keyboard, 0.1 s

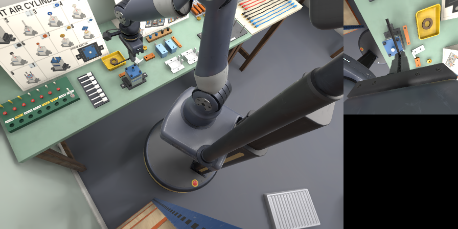R -84 665 543, 0 100 0, -58 0 81, 4. Base. Camera 1608, 12 91 39, 99 -13 0

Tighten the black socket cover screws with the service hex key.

> x4
